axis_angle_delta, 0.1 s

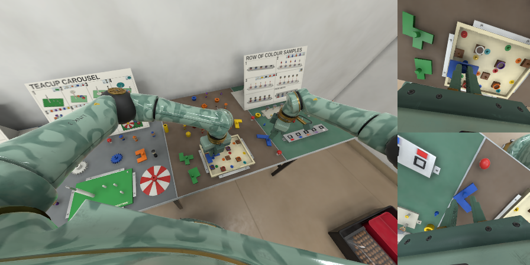R 577 -271 57, 1 0 -100, -94 34 -1, 28. L 420 3 58, 0 1 -100, 52 -86 -1, 11. Base. Camera 133 13 584, 59 11 -80, 19 -98 0

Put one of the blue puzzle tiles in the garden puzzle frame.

right position: 0.0 0.0 0.0
left position: 0.1 -0.2 0.0; rotation: 0.04 0.39 0.92 0.1; gripper: 0.0
base: 0.0 0.0 0.0
